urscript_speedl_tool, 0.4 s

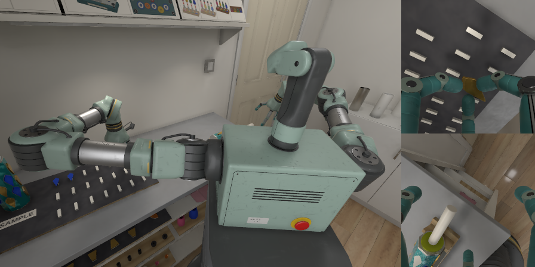R 438 523 1045, -23 93 30, 56 37 -74, 138, tips 0 -77 146, 67 39 147, -67 39 147. L -324 542 627, -1 100 0, 100 1 8, 20, tips 0 21 132, 14 -9 133, -15 -8 133. Base. Camera 659, 3 54 84, 100 -5 0

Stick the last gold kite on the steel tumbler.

speedl(in_tool([0.000, 0.000, 0.000, 0.00, 0.00, 0.00]), a=5) # right
rq_move(7) # right
set_thumb([0.000, 0.000, 0.000]) # right
set_index([0.000, 0.000, 0.000]) # right
set_middle([0.000, 0.000, 0.000]) # right
speedl(in_tool([0.137, 0.242, -0.028, 0.01, -0.01, 0.48]), a=5) # left
rq_move(245) # left
set_thumb([0.000, -0.002, 0.000]) # left
set_index([0.000, 0.000, 0.000]) # left
set_middle([0.000, 0.000, 0.000]) # left
set_base([0.000, 0.000, 0.000])
